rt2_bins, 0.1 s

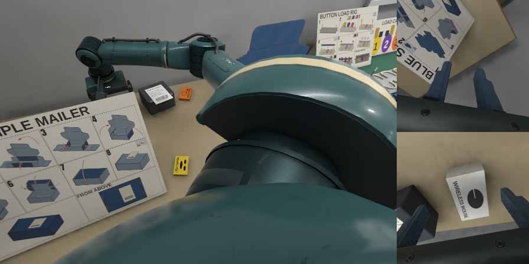R 578 -360 106, 18 -14 -97, 59 81 0, 105. L 515 95 341, 13 0 -99, 1 100 0, 34. Base. Head -60 48. Camera 68 -68 513, 33 -58 -74, -87 -50 0

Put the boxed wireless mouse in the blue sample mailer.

0 138 123 120 128 128 128 12 128 128 128 128 128 128 176 128 128 128 128 128
